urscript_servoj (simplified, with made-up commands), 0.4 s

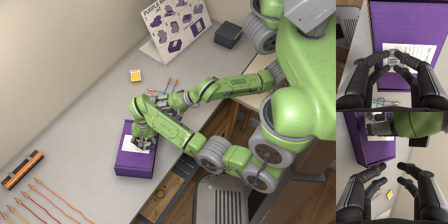R joints -22 -64 56 106 -5 -62 45, 430 -136 953, 77 -1 -64, 64 -1 77, 22, tips 18 -19 147, 18 19 147, -18 19 146, -18 -19 147. L joints -31 -3 54 49 43 -124 -107, 470 -32 867, 1 0 -100, 100 -2 1, 7, tips 19 11 146, 18 -12 146, -18 -11 146, -18 11 146. Torso joints 761. Base. Camera 308 638 2043, 6 -58 -81, -100 -9 0
right: servoj([-0.3840, -1.1144, 0.9821, 1.8585, -0.0877, -1.0822, 0.7895])
right: rq_move(211)
right: set_thumb([0.018, -0.019, 0.147])
right: set_index([0.018, 0.019, 0.147])
right: set_middle([-0.018, 0.019, 0.146])
right: set_ring([-0.018, -0.019, 0.147])
left: servoj([-0.5350, -0.0485, 0.9364, 0.8559, 0.7449, -2.1588, -1.8739])
left: rq_move(240)
left: set_thumb([0.019, 0.011, 0.146])
left: set_index([0.018, -0.012, 0.146])
left: set_middle([-0.018, -0.011, 0.146])
left: set_ring([-0.018, 0.011, 0.146])
set_torso([0.761])
set_base([0.000, 0.000, 0.0000])

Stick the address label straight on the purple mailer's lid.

right: servoj([-0.3864, -1.1157, 0.9825, 1.8602, -0.0894, -1.0838, 0.7924])
right: rq_move(154)
right: set_thumb([0.018, -0.033, 0.147])
right: set_index([0.018, 0.033, 0.147])
right: set_middle([-0.018, 0.033, 0.146])
right: set_ring([-0.018, -0.033, 0.147])
left: servoj([-0.5036, -0.0853, 1.0680, 0.8414, 0.8467, -2.3090, -1.8008])
left: rq_move(150)
left: set_thumb([0.019, 0.037, 0.147])
left: set_index([0.018, -0.033, 0.147])
left: set_middle([-0.018, -0.034, 0.147])
left: set_ring([-0.018, 0.036, 0.146])
